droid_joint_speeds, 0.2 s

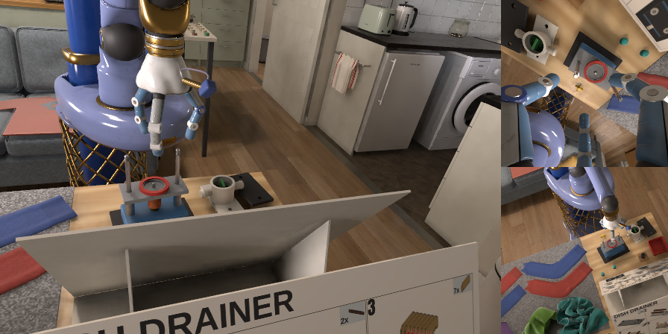R joints 11 17 -4 104 1 60 87, 474 -104 992, -1 0 -100, -21 -98 0, 79, tips 0 -48 147, 41 24 147, -41 24 147. Torso joints 504. Base. Camera 980 -381 1285, -61 61 -52, 65 75 12

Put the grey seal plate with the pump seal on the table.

[0.18, 0.09, 0.26, -0.16, -0.10, 0.07, 0.17, 0.44, 0.000, 0.000, 0.000, 0.000, 0.000, 0.000, 0.000, 0.000, 0.000, -0.001, 0.000, 0.000, 0.00]
